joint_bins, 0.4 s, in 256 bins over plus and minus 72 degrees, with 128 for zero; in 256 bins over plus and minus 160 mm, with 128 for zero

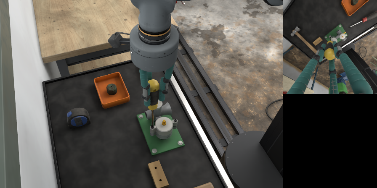R joints -29 34 56 41 -31 99 140, 691 32 1202, 1 -1 -100, 8 -100 1, 31. Torso joints 984. Base. Camera 850 456 1775, -18 -60 -78, -95 32 -2

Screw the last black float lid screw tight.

126 131 130 125 127 130 141 1 128 128 128 128
